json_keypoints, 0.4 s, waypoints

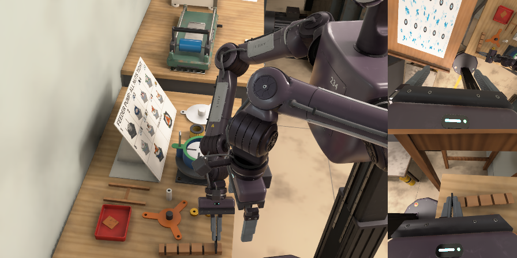R 380 30 69, 6 64 -77, 100 -10 -1, 4. L 415 299 541, 0 0 -100, 0 -100 0, 110. Base. Camera 611 836 1245, -13 -74 -66, -99 14 4
{"right": {"points": [373.2, -47.3, 160.6, 368.5, 30.8, 68.9, 391.9, 28.5, 68.7]}, "left": {"points": [415.4, 299.1, 660.8, 415.1, 234.1, 540.9, 415.2, 364.1, 540.8]}, "base": [0.0, 0.0, 0.000]}

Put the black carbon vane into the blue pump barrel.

{"right": {"points": [371.8, -77.5, 220.9, 369.6, 0.2, 128.9, 389.4, -2.0, 128.8]}, "left": {"points": [415.4, 299.3, 660.8, 415.1, 234.3, 540.8, 415.1, 364.3, 540.8]}}
